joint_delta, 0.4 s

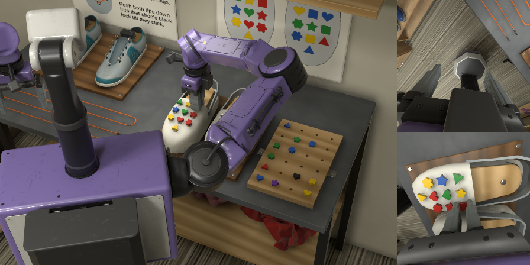R joints 121 51 48 98 83 85 -43, 523 -289 96, 0 0 -100, 83 -56 0, 16. L joints 151 38 44 112 -22 -91 76, 439 175 246, 0 0 -100, 0 -100 0, 94. Torso joints 701. Base. Camera -782 -145 1263, 71 -8 -70, -15 -99 -4

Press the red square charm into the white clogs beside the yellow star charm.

R501498501497502504496514 L499500500500499501500500 B500500500
